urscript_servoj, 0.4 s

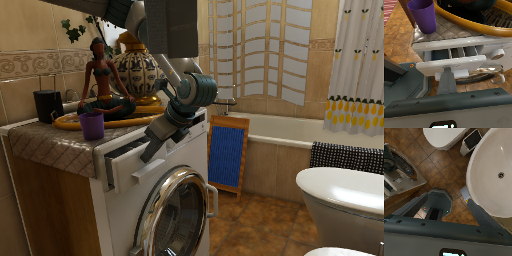R joints 89 35 -79 124 96 -99 89, 482 -129 1101, 0 0 -100, 0 -100 0, 128. L joints 79 25 -121 88 -88 94 22, 477 283 811, -43 50 -75, 71 70 6, 0. Torso joints 786. Camera 430 -424 1100, 23 93 -29, 97 -26 -4
servoj([1.5597, 0.6123, -1.3732, 2.1596, 1.6677, -1.7350, 1.5544]) # right
rq_move(0) # right
servoj([1.3766, 0.4323, -2.1151, 1.5327, -1.5316, 1.6415, 0.3805]) # left
rq_move(255) # left
set_torso([0.786])

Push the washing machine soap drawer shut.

servoj([1.5591, 0.6120, -1.3741, 2.1590, 1.6663, -1.7352, 1.5540]) # right
servoj([1.3906, 0.5267, -2.1599, 1.6672, -1.5629, 1.6075, 0.4285]) # left
rq_move(254) # left
